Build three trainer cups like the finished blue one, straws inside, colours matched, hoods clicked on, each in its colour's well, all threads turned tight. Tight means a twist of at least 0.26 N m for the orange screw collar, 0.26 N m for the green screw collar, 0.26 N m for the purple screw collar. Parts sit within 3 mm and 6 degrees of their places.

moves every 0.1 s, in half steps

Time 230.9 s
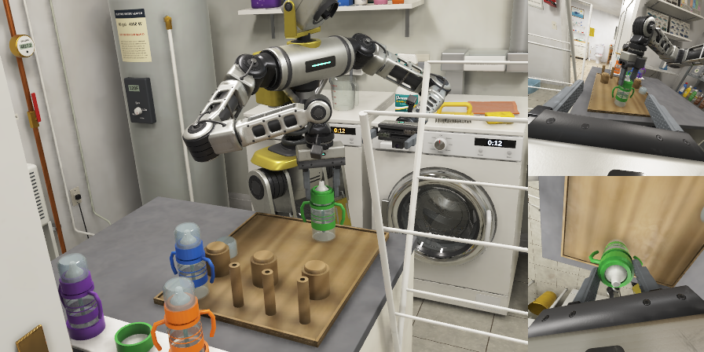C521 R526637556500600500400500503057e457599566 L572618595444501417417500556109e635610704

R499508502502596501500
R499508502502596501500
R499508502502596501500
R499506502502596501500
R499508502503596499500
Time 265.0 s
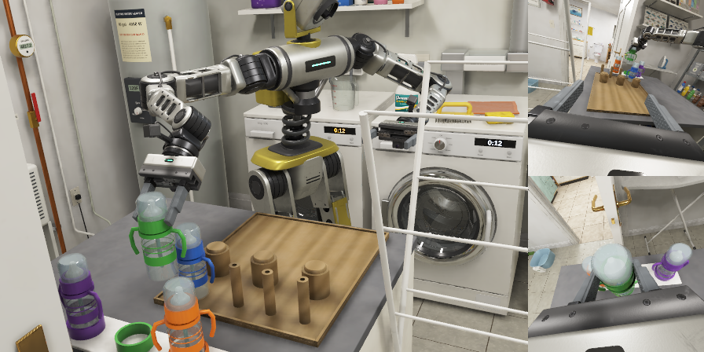C521 R441609469470559425407500537057e431570577 L572618595442501418418500558110e636609704

R438586451
R447576456
R462556467e542518467 Le501500498
R477536478e532520477
R491518489
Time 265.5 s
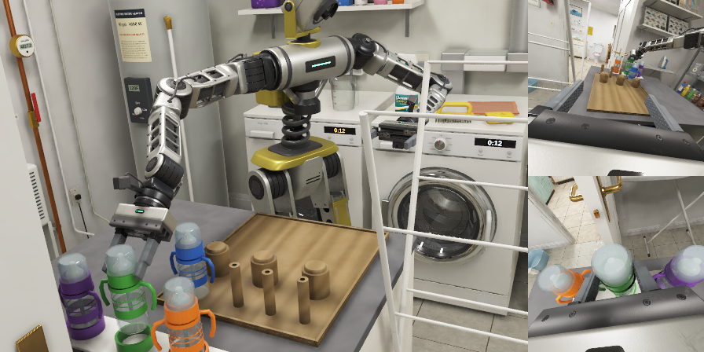C521 R427627459470559425407500537057e441573569 L572618595442501418418500558110e636609704

R499504496
hold
hold
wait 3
R501500498
R501506498
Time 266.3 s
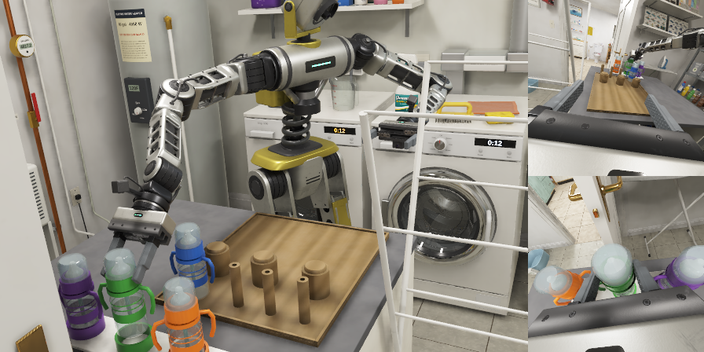C521 R427628459470559425407500537057e442573568 L572618595442501418418500558110e636609704

R503508499
R503510499500502500500
R502510501
R500510500
R500508500
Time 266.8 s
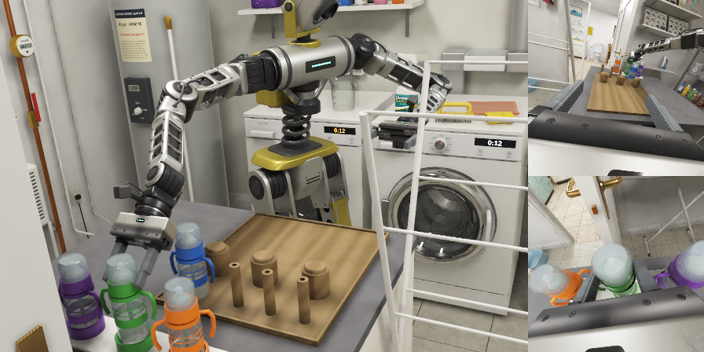C521 R427631458469559425407500538057e444574567 L572618595442501418418500558110e636609704

R500510500
R500510500
R500510500
R500510500
R500510500
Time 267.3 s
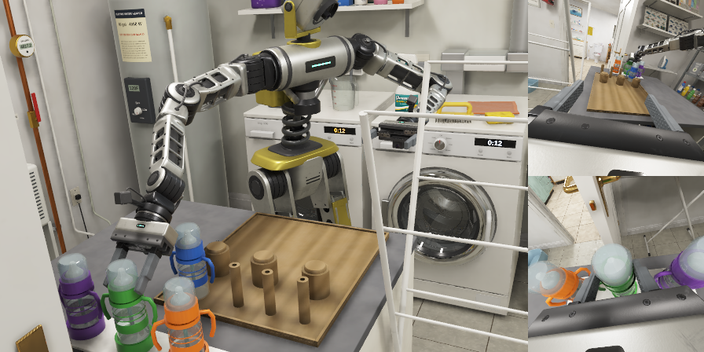C521 R427634458469559425407500538057e445575567 L572618595442501418418500558110e636609704

R500510500
R500508500
R499510502
R499510502
R500508500
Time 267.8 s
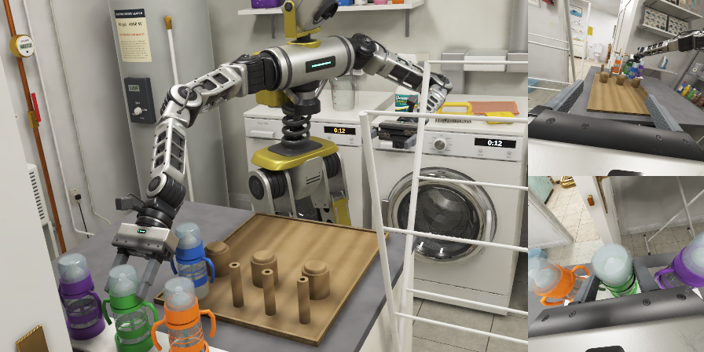C521 R427636459469559425407500538057e446577566 L572618595442501418418500558110e636609704

hold
hold
R500502500
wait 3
R500500500
hold
hold
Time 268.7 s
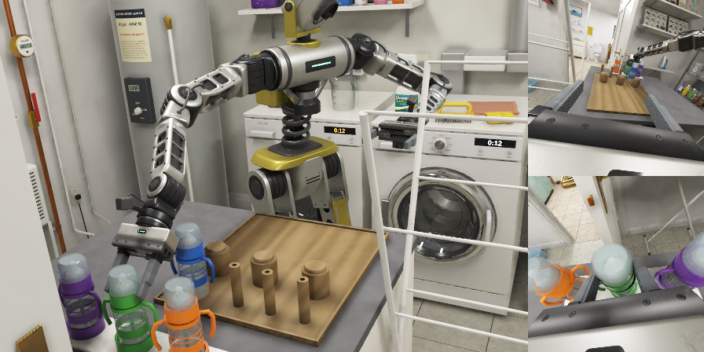C521 R427636459469559425407500538057e446577566 L572618595442501418418500558110e636609704

hold
R500500500500500500515
hold
hold
hold
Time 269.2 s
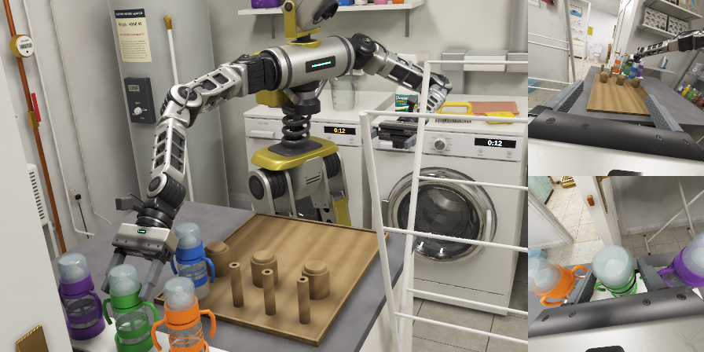C521 R427636459469559425407500538072e446577566 L572618595442501418418500558110e636609704

hold
hold
R500478500
R502450501
R512420510
R525404522
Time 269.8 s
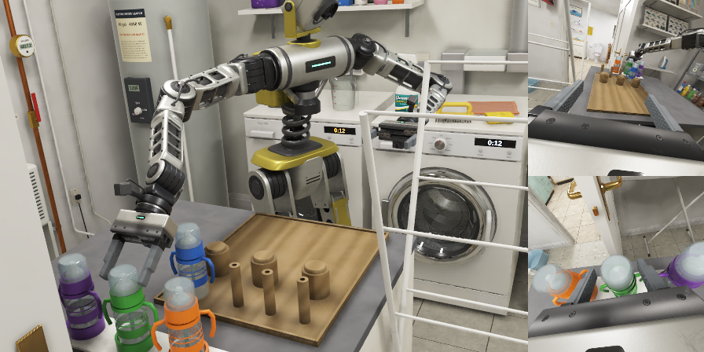C521 R428627459469559425407500538072e441573569 L572618595442501418418500558110e636609704

R546408541
R565424560
R579450569
R579476570
R564492557
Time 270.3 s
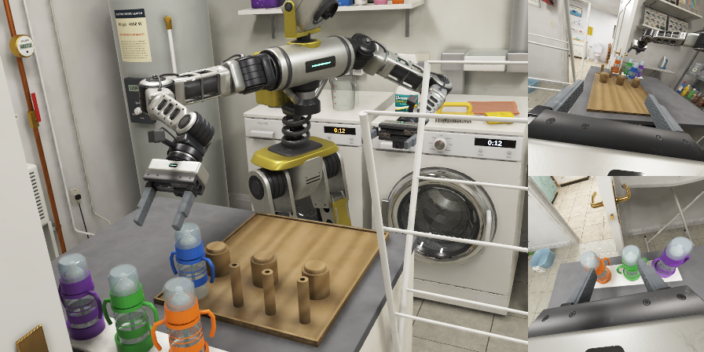C521 R445610475469559425407500538072e429572580 L572618595442501418418500558110e636609704

R544500539
R523504520
hold
hold
hold
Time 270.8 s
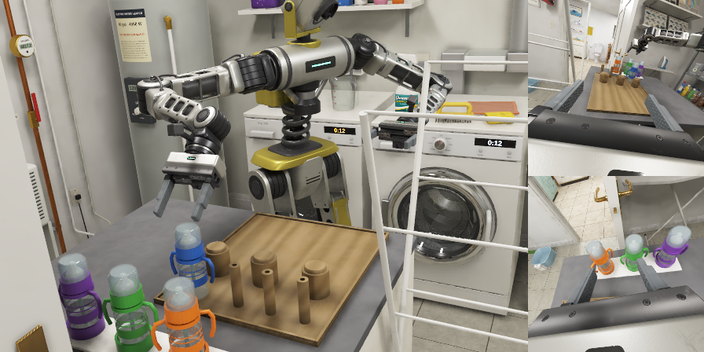C521 R451609480469559425407500538072e428573581 L572618595442501418418500558110e636609704

R502500501
hold
hold
hold
hold
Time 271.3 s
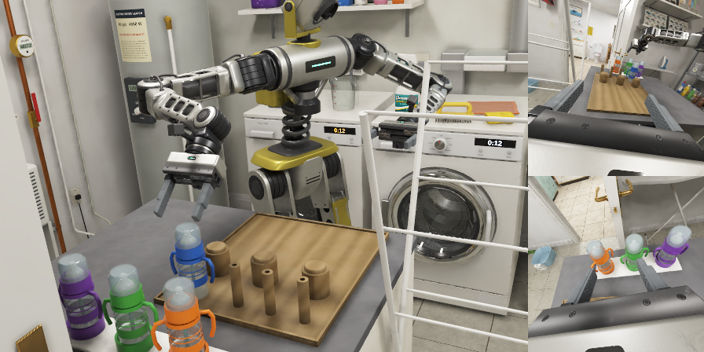C521 R451609480469559425407500538072e428573581 L572618595442501418418500558110e636609704

done
